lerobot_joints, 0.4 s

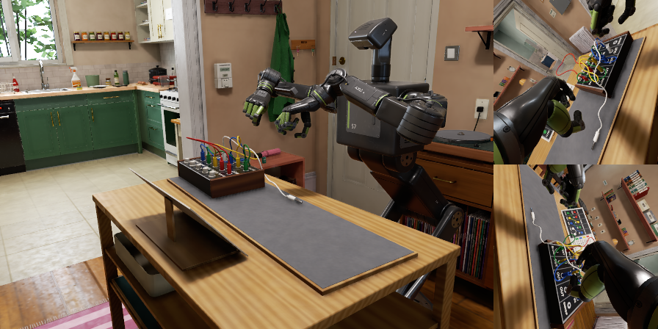R joints 113 72 -93 131 80 -53 13, 439 -192 193, 38 -3 -92, 62 75 23, 13, tips 17 27 106, 17 67 108, 6 44 74, -10 40 66, -21 39 59. L joints 91 36 -69 125 59 -81 48, 445 30 189, 28 -1 -96, -76 61 -23, 12, tips 17 -27 107, 17 -66 108, 6 -43 74, -10 -40 66, -22 -39 59. Torso joints 336. Base. Camera 1173 1028 450, -48 -84 -27, -86 50 -3
{"right_j1.pos": 112.8, "right_j2.pos": 71.8, "right_j3.pos": -92.6, "right_j4.pos": 130.8, "right_j5.pos": 79.9, "right_j6.pos": -53.3, "right_j7.pos": 12.7, "right_grip.pos": 13, "right_thumb_x.pos": 17.2, "right_thumb_y.pos": 27.2, "right_thumb_z.pos": 106.4, "right_index_x.pos": 17.2, "right_index_y.pos": 66.7, "right_index_z.pos": 108.1, "right_middle_x.pos": 5.9, "right_middle_y.pos": 43.5, "right_middle_z.pos": 74.4, "right_ring_x.pos": -10.1, "right_ring_y.pos": 39.9, "right_ring_z.pos": 66.4, "right_little_x.pos": -21.3, "right_little_y.pos": 39.1, "right_little_z.pos": 59.4, "left_j1.pos": 91.1, "left_j2.pos": 35.5, "left_j3.pos": -69.1, "left_j4.pos": 125.4, "left_j5.pos": 59.0, "left_j6.pos": -81.0, "left_j7.pos": 47.6, "left_grip.pos": 13, "left_thumb_x.pos": 17.2, "left_thumb_y.pos": -27.4, "left_thumb_z.pos": 106.8, "left_index_x.pos": 17.4, "left_index_y.pos": -66.4, "left_index_z.pos": 107.6, "left_middle_x.pos": 6.5, "left_middle_y.pos": -43.2, "left_middle_z.pos": 74.4, "left_ring_x.pos": -10.1, "left_ring_y.pos": -40.1, "left_ring_z.pos": 66.4, "left_little_x.pos": -21.5, "left_little_y.pos": -38.9, "left_little_z.pos": 59.5, "t1.pos": 336.5, "forward.pos": 0.0, "left.pos": 0.0, "turn_left.pos": 0.0}

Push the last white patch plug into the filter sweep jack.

{"right_j1.pos": 111.1, "right_j2.pos": 55.7, "right_j3.pos": -91.5, "right_j4.pos": 130.4, "right_j5.pos": 69.9, "right_j6.pos": -58.8, "right_j7.pos": 45.8, "right_grip.pos": 14, "right_thumb_x.pos": 17.2, "right_thumb_y.pos": 26.7, "right_thumb_z.pos": 106.6, "right_index_x.pos": 16.9, "right_index_y.pos": 66.8, "right_index_z.pos": 108.2, "right_middle_x.pos": 5.9, "right_middle_y.pos": 43.6, "right_middle_z.pos": 74.4, "right_ring_x.pos": -10.3, "right_ring_y.pos": 39.9, "right_ring_z.pos": 66.5, "right_little_x.pos": -20.6, "right_little_y.pos": 38.8, "right_little_z.pos": 59.4, "left_j1.pos": 85.2, "left_j2.pos": 56.4, "left_j3.pos": -59.5, "left_j4.pos": 126.7, "left_j5.pos": 72.6, "left_j6.pos": -74.0, "left_j7.pos": 43.3, "left_grip.pos": 13, "left_thumb_x.pos": 17.2, "left_thumb_y.pos": -27.4, "left_thumb_z.pos": 106.8, "left_index_x.pos": 17.3, "left_index_y.pos": -66.3, "left_index_z.pos": 107.6, "left_middle_x.pos": 6.4, "left_middle_y.pos": -43.2, "left_middle_z.pos": 74.9, "left_ring_x.pos": -10.1, "left_ring_y.pos": -39.9, "left_ring_z.pos": 66.4, "left_little_x.pos": -21.4, "left_little_y.pos": -39.4, "left_little_z.pos": 59.7, "t1.pos": 336.5, "forward.pos": 0.0, "left.pos": -0.1, "turn_left.pos": 0.0}
